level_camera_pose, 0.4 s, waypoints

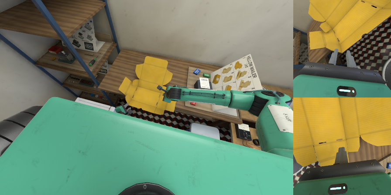R 142 679 396, -14 87 48, 30 -42 85, 0. L -143 696 299, 20 60 77, 41 66 -62, 28. Base. Head 15 61. Camera 777, 0 88 48, 100 0 0
R535670349486587548530458585000 L464674325520560577541566438028 B500500500 E500500

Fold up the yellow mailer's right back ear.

R549669367470592526530483594000 L469678321521550584518582446034
